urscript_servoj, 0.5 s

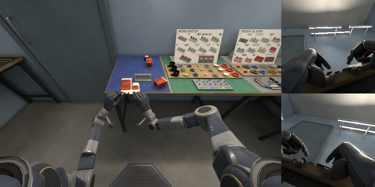R joints 18 60 -127 69 -84 -85 154, 555 44 3, 83 56 0, 0 0 100, 6, tips 15 32 125, 15 62 125, 6 44 74, -10 41 66, -21 39 60. L joints 36 12 -30 68 145 -67 -126, 555 131 2, 74 -67 0, 0 0 -100, 7, tips 15 -31 124, 15 -62 126, 7 -44 74, -10 -40 66, -21 -39 59. Torso joints 407. Base. Head 0 46. Camera 114 0 467, 70 0 -72, 0 -100 0
servoj([0.3084, 1.0473, -2.2157, 1.2006, -1.4667, -1.4866, 2.6906]) # right
rq_move(239) # right
set_thumb([0.015, 0.032, 0.125]) # right
set_index([0.015, 0.062, 0.125]) # right
set_middle([0.006, 0.044, 0.074]) # right
set_ring([-0.010, 0.041, 0.066]) # right
set_little([-0.021, 0.039, 0.060]) # right
servoj([0.6221, 0.2165, -0.5322, 1.1893, 2.5357, -1.1619, -2.2060]) # left
rq_move(237) # left
set_thumb([0.015, -0.031, 0.124]) # left
set_index([0.015, -0.062, 0.126]) # left
set_middle([0.007, -0.044, 0.074]) # left
set_ring([-0.010, -0.040, 0.066]) # left
set_little([-0.021, -0.039, 0.059]) # left
set_torso([0.407])
set_base([0.000, 0.000, 0.0000])
set_head([0.0014, 0.7981])

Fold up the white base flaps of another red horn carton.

servoj([0.3046, 1.0482, -2.2115, 1.1943, -1.4649, -1.4827, 2.6944]) # right
set_index([0.016, 0.062, 0.126]) # right
set_middle([0.006, 0.043, 0.074]) # right
servoj([0.6168, 0.2238, -0.5305, 1.1807, 2.5409, -1.1596, -2.2100]) # left
rq_move(255) # left
set_thumb([0.015, -0.036, 0.124]) # left
set_index([0.016, -0.057, 0.126]) # left
set_base([0.000, 0.000, 0.0002])
set_head([0.0041, 0.7981])
